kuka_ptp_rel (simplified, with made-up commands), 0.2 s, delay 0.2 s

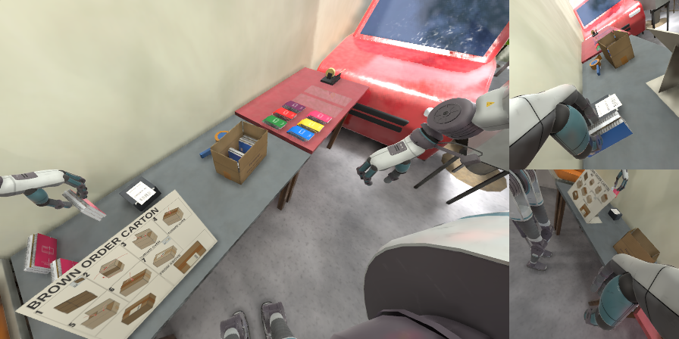R joints 7 124 -39 123 -39 30 94, 347 -529 272, -7 -24 -97, 36 90 -25, 37, tips 21 29 153, 29 86 154, 6 86 154. L joints 75 86 -83 100 111 -43 -44, 562 528 229, -1 1 -100, -72 69 2, 25, tips 22 -37 152, 30 -82 154, 6 -83 154. Torso joints 556. Base. Head -14 52. Camera 119 -19 770, 60 -15 -78, -25 -97 0

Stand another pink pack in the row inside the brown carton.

R: PTP_REL {A1 0.06, A2 0.01, A3 -0.06, A4 0.03, A5 0.01, A6 -0.01, A7 -0.03}
R: GRIP(36.7)
L: PTP_REL {A1 1.58, A2 -2.94, A3 -0.04, A4 2.40, A5 -5.34, A6 -0.74, A7 7.63}
L: GRIP(9.7)
